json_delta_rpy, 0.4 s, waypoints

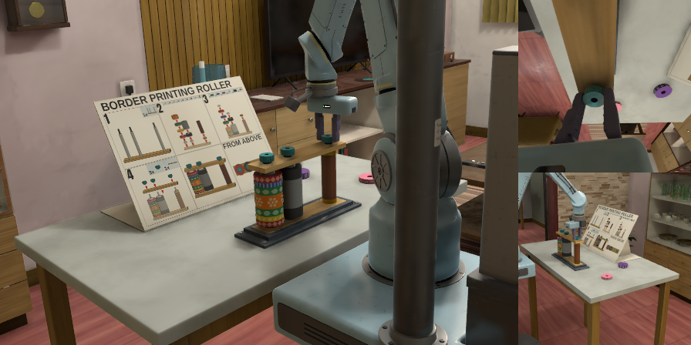R 413 -180 175, 0 0 -100, 98 19 0, 27. Base. Camera -436 779 489, 71 -64 -30, -68 -73 -5

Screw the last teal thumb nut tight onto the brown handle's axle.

{"arm": {"position": {"x": -2.3, "y": -10.2, "z": -1.1}, "rotation": {"roll": 0.4, "pitch": 0.0, "yaw": -50.8}, "grip": 0.26}, "base": {"forward": 0.1, "left": 0.2, "turn_left": 0.0}}
